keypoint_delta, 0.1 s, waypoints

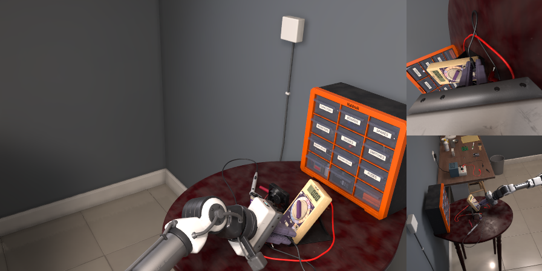R 180 547 633, 78 51 35, -49 86 -16, 9. Camera 1320, 0 44 90, 100 -1 0

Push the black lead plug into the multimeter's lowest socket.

R501499500502495501496506499
